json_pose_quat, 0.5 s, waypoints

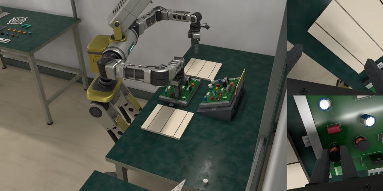R 379 -20 832, 0 0 -100, 20 98 0, 18. L 416 404 916, 0 0 -100, 31 -95 0, 110. Base. Camera 628 -1536 1936, -23 78 -59, 97 25 -5
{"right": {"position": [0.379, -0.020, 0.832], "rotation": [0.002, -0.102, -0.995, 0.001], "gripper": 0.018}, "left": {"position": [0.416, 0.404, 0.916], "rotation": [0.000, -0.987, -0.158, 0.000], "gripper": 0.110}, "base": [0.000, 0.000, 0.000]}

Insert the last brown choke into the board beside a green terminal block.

{"right": {"position": [0.377, -0.021, 0.829], "rotation": [0.002, -0.102, -0.995, 0.000], "gripper": 0.000}, "left": {"rotation": [0.002, -0.987, -0.158, -0.001]}, "base": [0.000, 0.000, 0.001]}
